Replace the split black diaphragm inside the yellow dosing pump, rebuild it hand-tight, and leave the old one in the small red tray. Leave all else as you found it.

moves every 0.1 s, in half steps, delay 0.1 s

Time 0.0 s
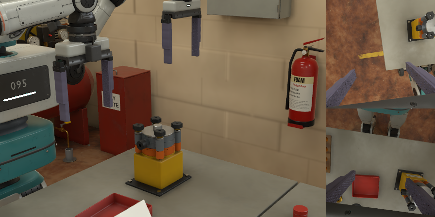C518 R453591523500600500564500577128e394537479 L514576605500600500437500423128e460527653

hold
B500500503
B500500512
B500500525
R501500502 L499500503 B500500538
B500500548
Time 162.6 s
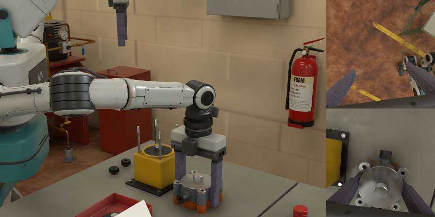C518 R519645513500600500578500437088e454566477 L463576687500600500500500400128e390527689

R503434501
R500406500
R499394503
R499394503
R496398506
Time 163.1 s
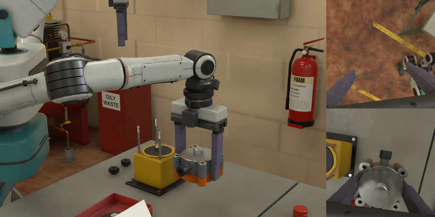C518 R519625513500600500578500437088e453559478 L463576687500600500500500400128e390527689

R490400511
R476412530
R460426548
R447454563e484464507
R438476573e487470506
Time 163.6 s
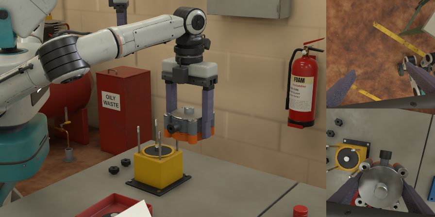C518 R513602521500600500578500437088e450549482 L463576687500600500500500400128e390527689

R437490576e490478507
R439494575e493482510
R447498563e497486512
R460500548e499490512
R477506528e501496506
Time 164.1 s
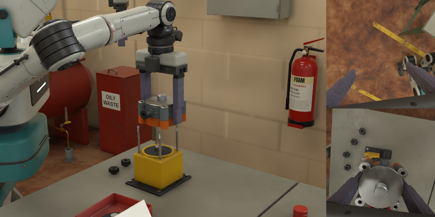C518 R497601540500600500578500437088e447543484 L463576687500600500500500400128e390527689

R491512510
R498508501
R500500500
hold
hold
R500498500
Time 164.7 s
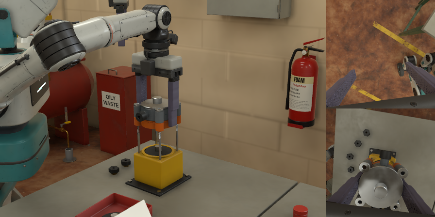C518 R495604543500600500578500437088e448543485 L463576687500600500500500400128e390527689

R500502500
R499504498
R499504498
R498502501
hold
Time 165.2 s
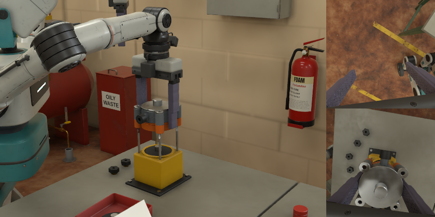C518 R495606543500600500578500437088e448544484 L463576687500600500500500400128e390527689

hold
hold
hold
R500506500
R500518500
R500526500
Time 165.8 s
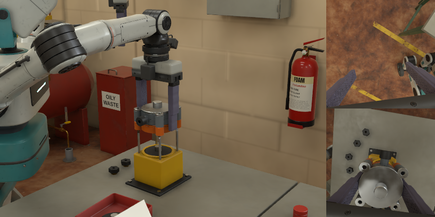C518 R495608543500600500578500437088e448544484 L463576687500600500500500400128e390527689

R500526500
R500528500
R497530499
R498530501500502500500
R500526500
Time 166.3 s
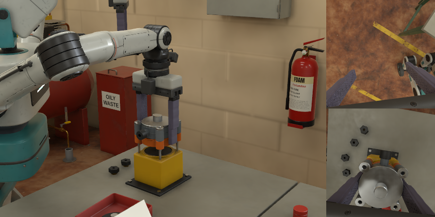C518 R495617543500600500578500437088e450548483 L463576687500600500500500400128e390527689

R500518500
R500512500
R500508500
R500506500
R500502500
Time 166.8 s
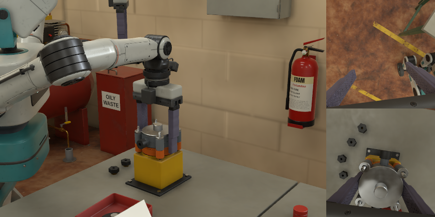C518 R495623543500600500577500437088e451551482 L463576687500600500500500400128e390527689

hold
hold
R500496500
hold
hold
hold
R500500500500500500516
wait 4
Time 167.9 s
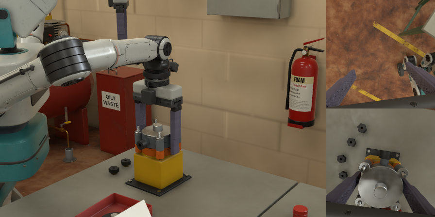C518 R495623543500600500577500437104e451551482 L463576687500600500500500400128e390527689

hold
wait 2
R500486500
R500472500
R500454500
R498442501
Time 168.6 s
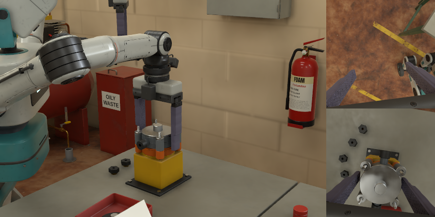C518 R495619543500600500577500437104e450550482 L463576687500600500500500400128e390527689

R498438501
R498438501500496500485
R491440504500482500500
R478448510498466501471
R456480519498452501500
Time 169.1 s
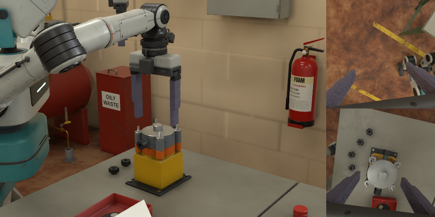C518 R494602543500600500583500444104e448544484 L463576687500600500500500400128e390527689

R435512527500442500460e492498486
R423534530500442500478e493502484
R419544534500444500483
R422558532501442502500
R432568528501438502495
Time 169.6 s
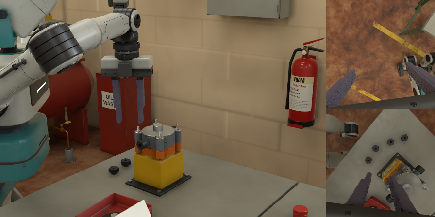C518 R475608551501600499600499495046e447544482 L463576687500600500500500400128e390527689

R448582521501440502500
R463590516501446502500e523538503
R480594509501450502500e523542503
R493590503501452502500e522548501
R498570501501464502500e516538502
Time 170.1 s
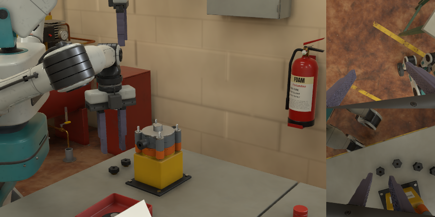C518 R464632556500600500588500547041e452554482 L463576687500600500500500400128e390527689

R500544500500478500500
R500518500
R500504500500498500500
hold
hold
R500512500
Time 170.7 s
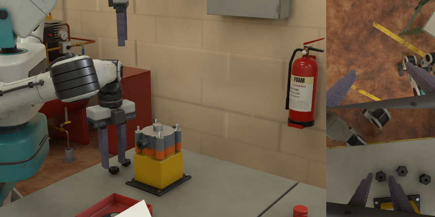C518 R464640556500600500580500560041e455560482 L463576687500600500500500400128e390527689

R500524500
R500528500500502500500
R500524500
R498514501
hold
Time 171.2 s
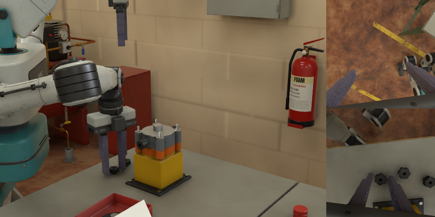C518 R464645556500600500581500559041e456562483 L463576687500600500500500400128e390527689

hold
R500500500500500500460
R500500500500500500460
R500500500500500500460
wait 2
R500500500500500500473
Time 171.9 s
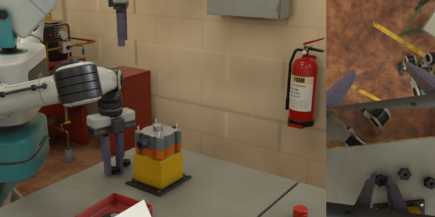C518 R464646556500600500581500559026e456563483 L463576687500600500500500400128e390527689

hold
hold
R502486499500498500500
R502468499500492500500
R505442496500474500500
R510422493500454500500
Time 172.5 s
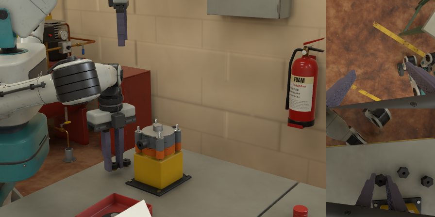C518 R464641556500600500578500563026e456561483 L463576687500600500500500400128e390527689

R517418488500440500500
R524420481500430500500e485480485
R534420474500426500500e485482485
R541420469500428500500e486486489
R542420466498428501500
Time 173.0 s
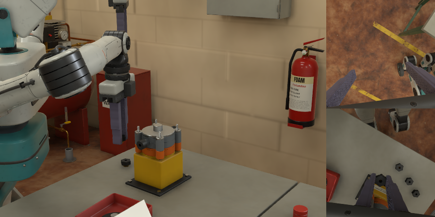C518 R471618551500600501527499596026e451556478 L463576687500600500500500400128e390527689

R543420468497428499500
R538430472499428498500
R531448475500430500500e495484502
R524480481497440499500e491484500
R517508488499456498500e497498497
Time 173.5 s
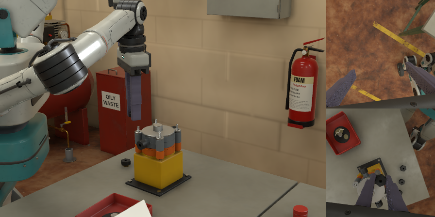C518 R481600543500600500462499592026e449553477 L463576687500600500500500400128e390527689

R510522493500472500500
R504522498500486500500
R500514500499494498500
hold
hold
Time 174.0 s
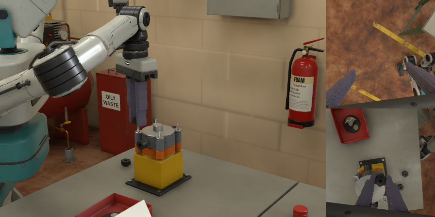C518 R482605541500600500445501583026e449554476 L463576687500600500500500400128e390527689

hold
R500502500
R500506500501500502500
R500508500
R501510502
R500510500
R500510500
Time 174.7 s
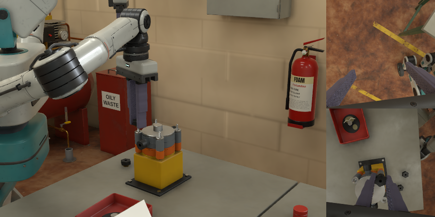C518 R482606541500600500445500583026e449555476 L463576687500600500500500400128e390527689

R500508500
R500508500
R500506500
hold
hold
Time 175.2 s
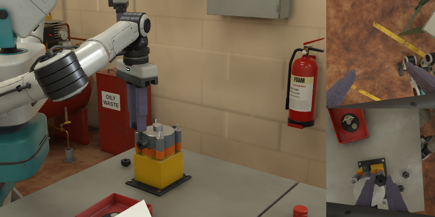C518 R482608541500600500445500583026e450556476 L463576687500600500500500400128e390527689

R500504500500548500500
R500504500500598500500e491482500
R500504500500614500500
R500504500500614500500
R499504498500616500500e489478500
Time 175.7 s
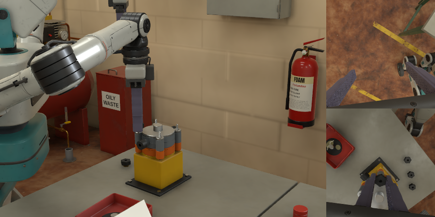C518 R482608542500600500509500600026e448553476 L463576687500600500500500400128e390527689

R499504498500616500500
R499504498500616500500
R499504498500616500500e489478505
R499504498500616500500
R499504498500616500500
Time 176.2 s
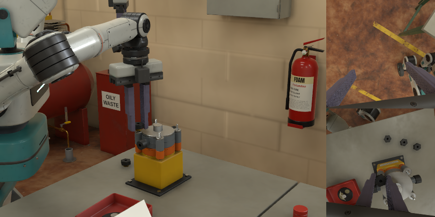C518 R482608542500600500593500538026e446548476 L463576687500600500500500400128e390527689

R499504498500616500500e485474506
R499504498500616500500
R499504498501616502500
R499504498501616502500e484472509
R497504499500616500500
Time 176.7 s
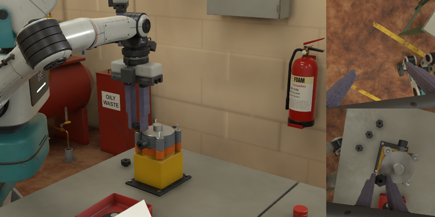C518 R483608542500600500576500435026e442541478 L463576687500600500500500400128e390527689

R497504499500616500500
R497504499501616502500
R497504499501616502500e481470517
R497504499501614502500
R497504499501614502500
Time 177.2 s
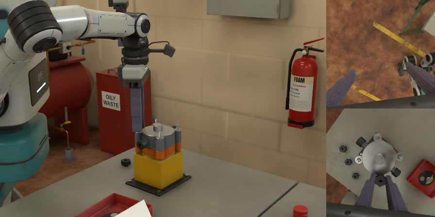C518 R483608542500600500477500403026e437533482 L463576687500600500500500400128e390527689

R497504499501616502500e491486510
R497504499501616502500e500500500
R497504499500616500500e503502497
R497504499500608500510e502500499
R498504501501566502500
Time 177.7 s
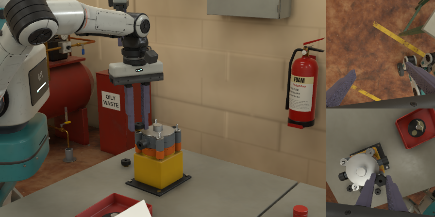C518 R483608541500600500403500475026e435530484 L463576687500600500500500400128e390527689

R498504501500524500500
hold
hold
hold
R502500499501452502500
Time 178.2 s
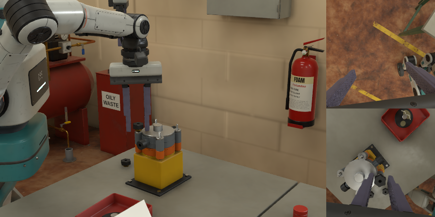C518 R482609541500600500400500494036e435529484 L463576687500600500500500400128e390527689

R500500500501402502500
R500500500500386500500
R500500500500386500500
R500500500500386500500e514526487
R500500500502386499500
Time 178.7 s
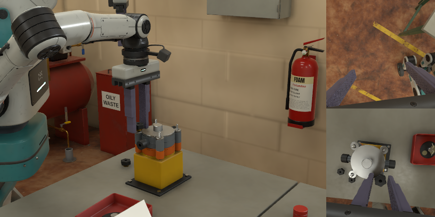C518 R482609542500600500443500418036e440536480 L463576687500600500500500400128e390527689

R500500500500386500500
R500500500500386500500
R500500500500386500500e512522492
R500500500500386500500
R500500500500386500500
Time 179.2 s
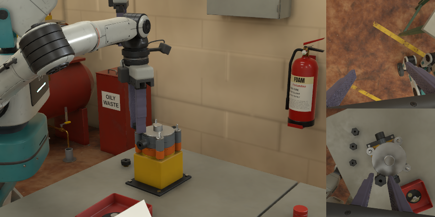C518 R482609541500600500547500412036e443543477 L463576687500600500500500400128e390527689

R500500500500386500500e511522495
R500500500500386500500
R500500500500386500500
R500502500500386500500e510520498
R500500500500384500500
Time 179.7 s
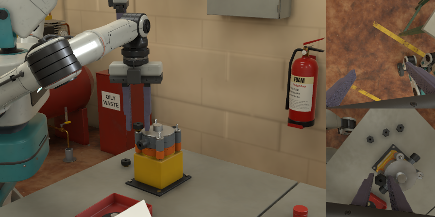C518 R482609541500600500600500500036e447550476 L463576687500600500500500400128e390527689

R500500500500386500500
R500500500500386500500e509516500
R500500500500386500500
R501500502500386500500
R500500500498386501500
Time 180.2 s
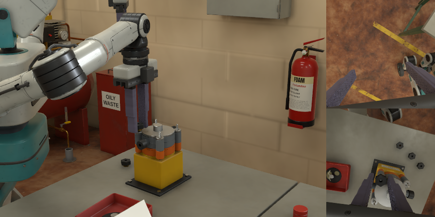C518 R482609541500600500546499589036e449555475 L463576687500600500500500400128e390527689

R500500500498386501500e508514503
R500500500500386500500
R500500500500392500464
R500500500500434500500
R501500502500478500500
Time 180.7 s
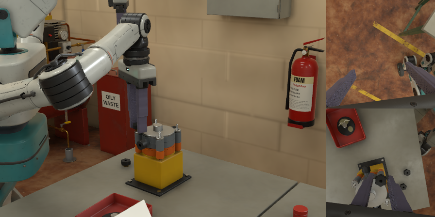C518 R483609541500600500448500585036e452561476 L463576687500600500500500400128e390527689

R500500500
hold
hold
R500500500500508500500
R500500500500548500500e496488500
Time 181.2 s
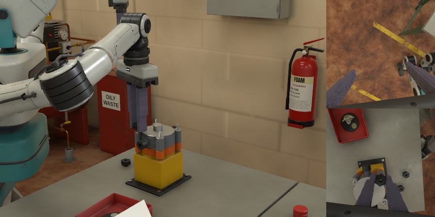C518 R483609542500600500446500584026e452561476 L463576687500600500500500400128e390527689

R500502500500592500500
R500502500500610500500
R500502500500614500500e491478500
R500502500500614500500
R500502500500614500500
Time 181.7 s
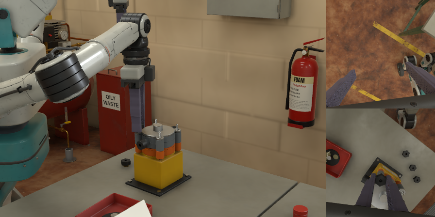C518 R483609542500600500532500595026e450557476 L463576687500600500500500400128e390527689

R500502500500614500500
R500502500500614500500e490478502
R500502500500616500500
R500502500500616500500
R500502500500614500500e489476505
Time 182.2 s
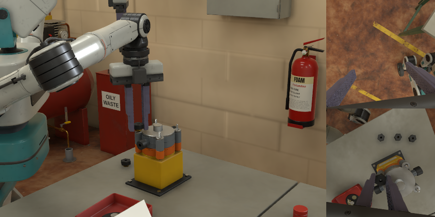C518 R483609541500600500599500516026e448552476 L463576687500600500500500400128e390527689

R500502500500614500500
R501502502500614500500
R501502502500614500500e489476505
R501502502500614500500
R500502500500614500500
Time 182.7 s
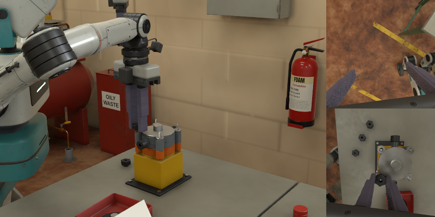C518 R482609541500600500560500420026e445545477 L463576687500600500500500400128e390527689

R502502499500614500500e485476506
R502502499500614500500
R502502499500616500500
R502502499500616500500e483472512
R502502499500614500500
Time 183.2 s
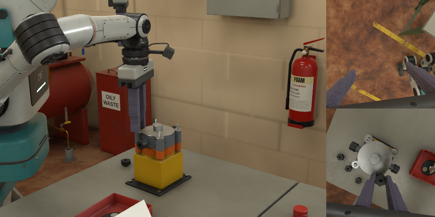C518 R482609542500600500456500410026e441539479 L463576687500600500500500400128e390527689

R502502499500614500500
R502502499500614500500
R502502499500606500510e480470520
R502502499500566500500
R502502499500524500500
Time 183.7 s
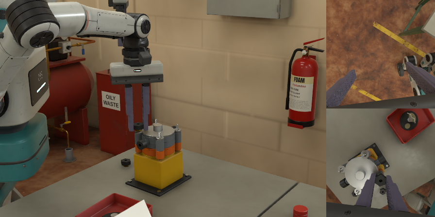C518 R483609542500600500401500490026e436531483 L463576687500600500500500400128e390527689

hold
hold
hold
hold
hold
R498500501500450500500
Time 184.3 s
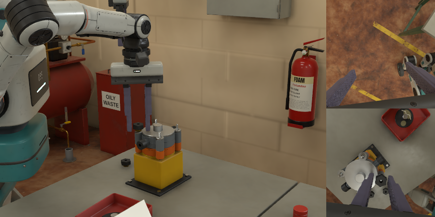C518 R483609542500600500400500494036e436530484 L463576687500600500500500400128e390527689

R498500501500402500500
R500500500500388500500
R502500499500386500500
R500500500500386500500e516526486
R500500500500386500500
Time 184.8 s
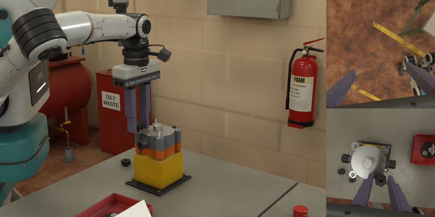C518 R483609542500600500443500418036e440537480 L463576687500600500500500400128e390527689

R500500500500386500500
R500502500500386500500e513524490
R500500500500386500500
R500500500500386500500
R500500500500386500500e510524493
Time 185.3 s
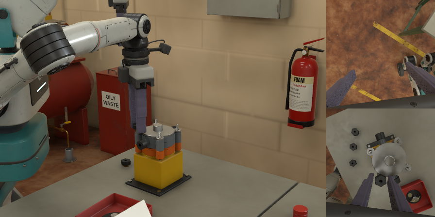C518 R483609542500600500547500411036e444544478 L463576687500600500500500400128e390527689

R500500500500386500500
R500500500500386500500
R500500500501386502500e509518496
R500500500501384502500
R500500500500384500500
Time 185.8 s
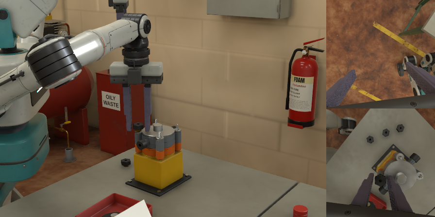C518 R483609542500600500600500500036e447550476 L463576687500600500500500400128e390527689

R500502500500386500500
R500502500500386500500e508516499
R500500500500386500500
R498500501500386500500
R500500500500386500500
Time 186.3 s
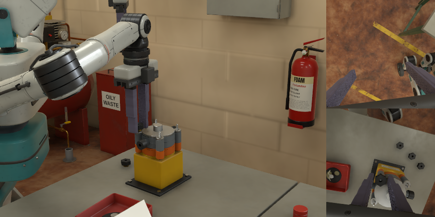C518 R483609542500600500546500589036e449555475 L463576687500600500500500400128e390527689

R500500500500386500500e505512502
R500500500500386500500
R500500500500394500464
R500500500500434500500
hold
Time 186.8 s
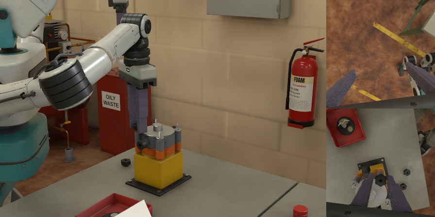C518 R483609542500600500448499586036e452561476 L463576687500600500500500400128e390527689

R500500500499496498500
hold
hold
R500500500500508500500
R500500500500550500500
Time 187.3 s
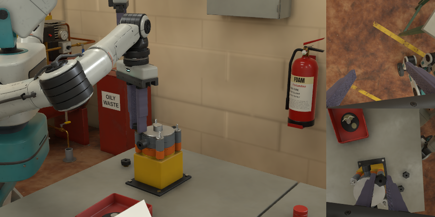C518 R483609542500600500445500584026e452561476 L463576687500600500500500400128e390527689

R500500500500592500500e493482499
R500500500500610500500
R500500500500614500500
R500500500500614500500e491480500
R500500500500614500500
